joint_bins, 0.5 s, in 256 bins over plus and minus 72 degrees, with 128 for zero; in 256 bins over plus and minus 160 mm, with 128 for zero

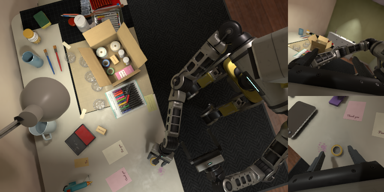R joints 55 -6 -57 51 -153 56 24, 626 75 58, 56 27 -79, 44 -90 0, 74. L joints 40 32 -25 100 123 -73 135, 417 49 328, -16 -98 -7, -97 15 18, 110. Torso joints 376. Camera 553 -128 1134, -8 -12 -99, -81 58 -1

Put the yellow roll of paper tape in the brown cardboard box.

136 117 112 93 145 104 124 160 128 128 128 128 128 128 128 255 128
